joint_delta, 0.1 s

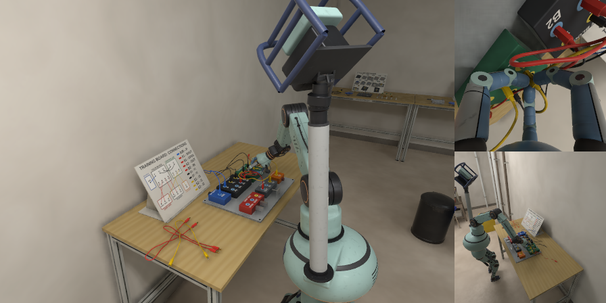R joints 55 51 86 75 47 -131, 478 -437 896, 69 14 -71, 67 25 70, 9, tips 0 -10 132, 13 6 134, -12 6 134. Torso joints 290. Base. Camera -204 926 1661, 48 -78 -39, -85 -53 0

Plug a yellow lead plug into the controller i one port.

R500502499502499498496t500500500i497500499m503500499
